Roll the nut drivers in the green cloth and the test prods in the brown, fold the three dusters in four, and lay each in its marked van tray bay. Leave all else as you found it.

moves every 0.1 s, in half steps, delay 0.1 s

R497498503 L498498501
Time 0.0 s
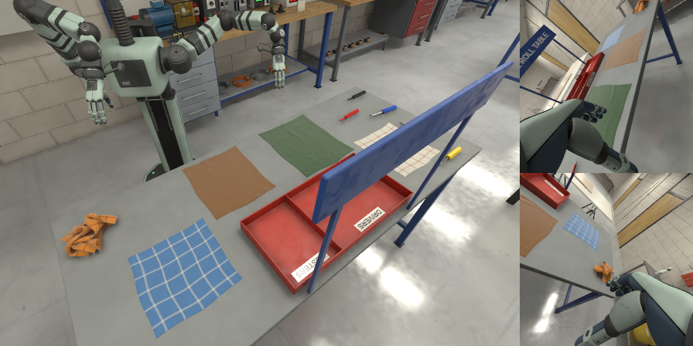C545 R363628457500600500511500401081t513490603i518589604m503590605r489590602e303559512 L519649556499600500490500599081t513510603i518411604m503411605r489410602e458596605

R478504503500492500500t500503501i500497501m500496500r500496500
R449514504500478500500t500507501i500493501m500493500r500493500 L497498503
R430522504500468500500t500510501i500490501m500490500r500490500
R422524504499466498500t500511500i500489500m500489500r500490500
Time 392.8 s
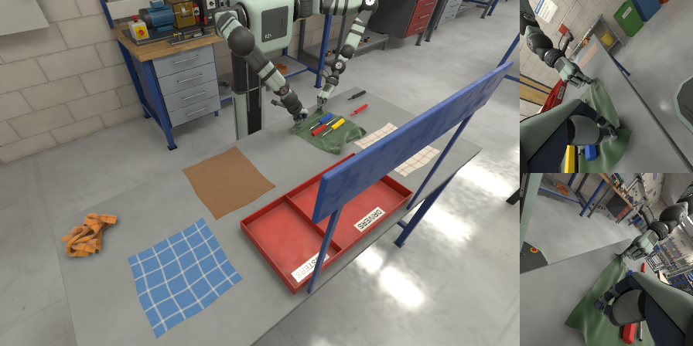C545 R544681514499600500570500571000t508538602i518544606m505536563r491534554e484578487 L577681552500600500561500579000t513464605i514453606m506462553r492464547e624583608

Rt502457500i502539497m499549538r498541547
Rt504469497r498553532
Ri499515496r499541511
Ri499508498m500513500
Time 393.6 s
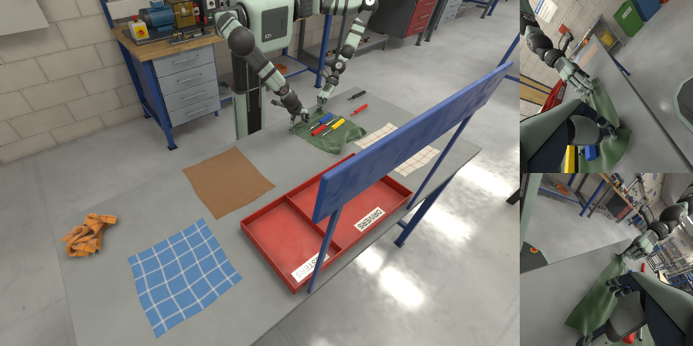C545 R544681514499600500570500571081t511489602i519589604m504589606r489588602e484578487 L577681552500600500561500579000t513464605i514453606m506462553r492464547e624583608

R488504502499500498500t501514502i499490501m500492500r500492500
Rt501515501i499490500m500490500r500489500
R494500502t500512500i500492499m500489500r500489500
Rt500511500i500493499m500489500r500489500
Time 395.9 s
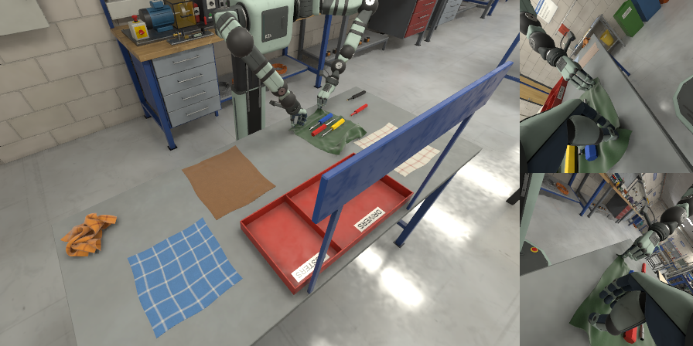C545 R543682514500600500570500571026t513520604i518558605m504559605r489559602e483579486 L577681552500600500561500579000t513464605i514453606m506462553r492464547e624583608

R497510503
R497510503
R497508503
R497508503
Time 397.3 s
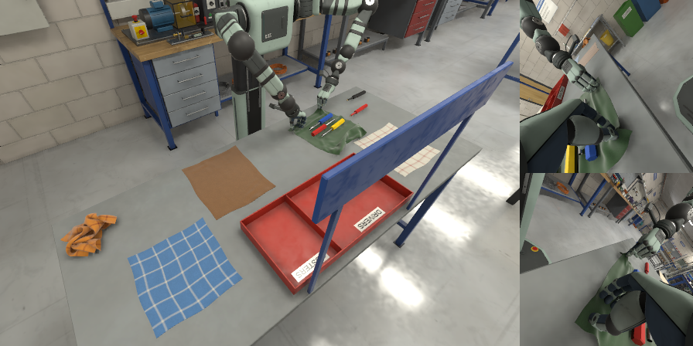C545 R542685515500600500570500571026t513520604i518558605m504559605r489559602e484582486 L577681552500600500561500579000t513464605i514453606m506462553r492464547e624583608

Rt500501500
hold
Rm499500500
Ri500501501
hold
Rt500502500i500502501
hold
R496504499500500500500t500504500i500496500m501497500r500496500
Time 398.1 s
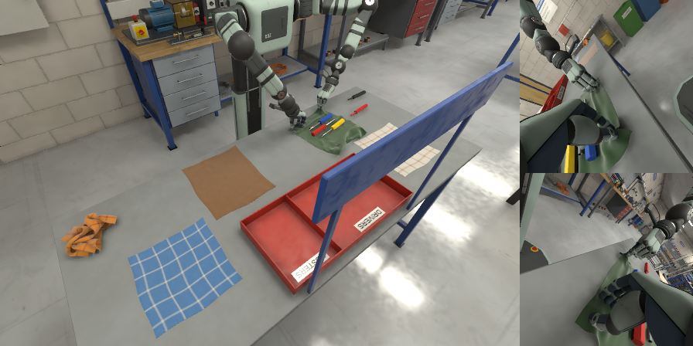C545 R542685515501600500570499571025t513520604i517558606m503559605r489559602e484582486 L577681552500600500561500579000t513464605i514453606m506462553r492464547e624583608

Rt500505500i500494500m501495500r500495500
Rr500494500
Rt500504500i500494500m500495500r500494500
Rt500504500i500494500m500495500r500494500
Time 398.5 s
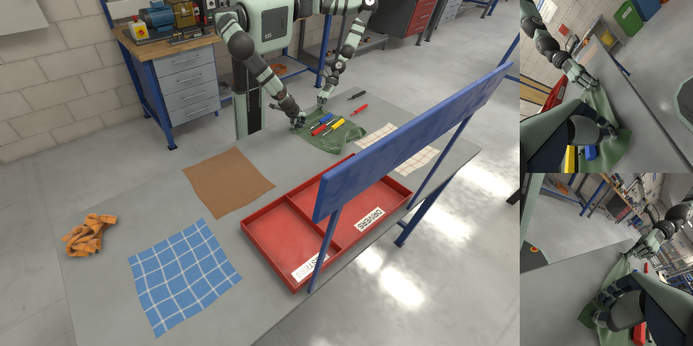C545 R543685515501600500570499571015t513525605i517553606m504554605r489553602e484582486 L577681552500600500561500579000t513464605i514453606m506462553r492464547e624583608

Rt500504500i500493500m500495500r500494500
Rt500504500i500493499m500495500r500494500
R496504499t500505500i500492499m500495500r500494500
Rt500505500i500493499m500495500r500494500
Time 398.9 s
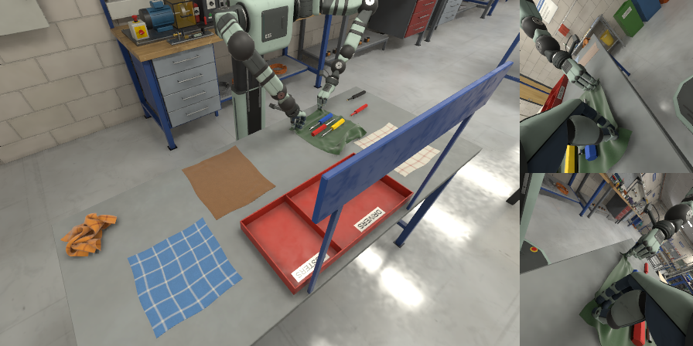C545 R543685515501600501570499571005t513530605i518546606m504547605r489546603e484582486 L577681552500600500561500579000t513464605i514453606m506462553r492464547e624583608

R496504499t500505500i500493499m500495500r500494500
Rt500506500i500493498m500495500r500494499
Rt500507500i500497499m500495500
Rt500502499m500494499
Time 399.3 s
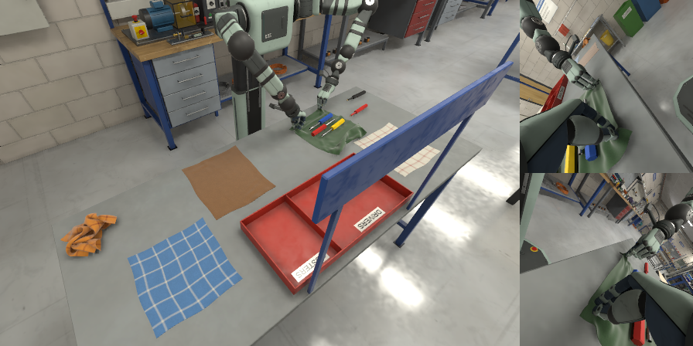C545 R543685515501600500570499571000t513532606i518544606m504543606r489539602e484582486 L577681552500600500561500579000t513464605i514453606m506462553r492464547e624583608

Rt501514495i499490497m500495498
Rt502525489i498484493m501492495
Rt503533483i497480490m501491494
hold
hold
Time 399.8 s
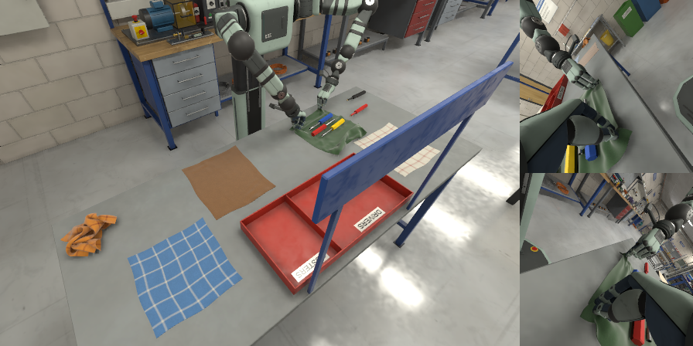C545 R543685515501600500570499571000t513534605i518543606m503540605r489538602e484582486 L577681552500600500561500579000t513464605i514453606m506462553r492464547e624583608

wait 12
R497498499
R497492499
R499490498
R499488498
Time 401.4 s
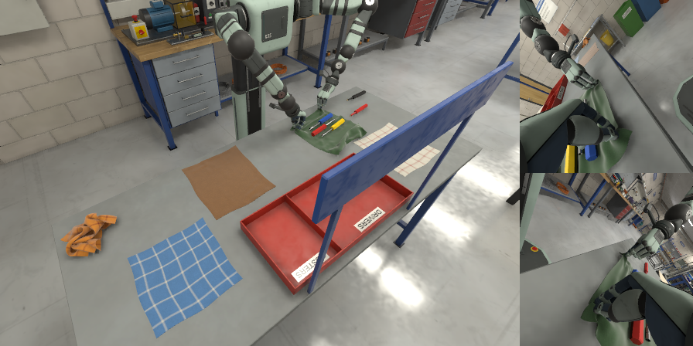C545 R543684515500600500570500571000t513535605i518543606m503540605r489538602e484581486 L577681551500600500561500579000t513464605i514453606m506462553r492464547e624583608

R499486498501500502500
R499486498
R500490500
hold
